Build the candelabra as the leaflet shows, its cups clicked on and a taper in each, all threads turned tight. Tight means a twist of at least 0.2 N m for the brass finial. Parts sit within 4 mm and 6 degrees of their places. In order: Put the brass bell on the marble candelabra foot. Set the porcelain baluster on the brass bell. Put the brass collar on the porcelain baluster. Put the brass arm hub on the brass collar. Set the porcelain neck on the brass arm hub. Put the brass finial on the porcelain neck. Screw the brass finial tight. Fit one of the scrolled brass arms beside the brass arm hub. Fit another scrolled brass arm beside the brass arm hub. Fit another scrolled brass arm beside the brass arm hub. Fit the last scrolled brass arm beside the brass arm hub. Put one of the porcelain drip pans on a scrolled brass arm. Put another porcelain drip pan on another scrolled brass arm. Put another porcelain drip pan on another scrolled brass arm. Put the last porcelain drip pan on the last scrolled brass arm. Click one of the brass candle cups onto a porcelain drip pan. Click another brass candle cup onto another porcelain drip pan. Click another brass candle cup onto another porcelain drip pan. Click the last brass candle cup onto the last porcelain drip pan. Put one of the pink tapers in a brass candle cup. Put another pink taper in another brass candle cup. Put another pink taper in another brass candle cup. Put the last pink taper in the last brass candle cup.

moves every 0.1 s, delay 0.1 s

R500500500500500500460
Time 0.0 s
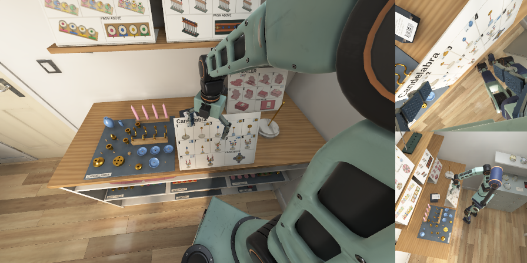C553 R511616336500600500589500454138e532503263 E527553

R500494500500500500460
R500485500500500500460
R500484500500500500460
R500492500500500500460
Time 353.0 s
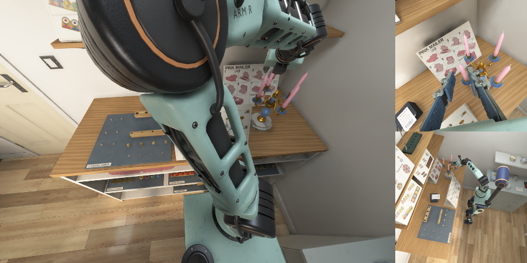C553 R580572382530566569593497463032e492510280 E493553

hold
hold
hold
hold
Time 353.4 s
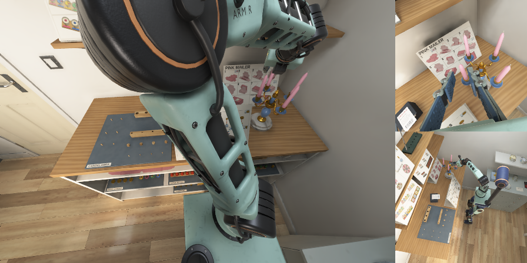C553 R580572382530566569593497463032e492510280 E493553

done
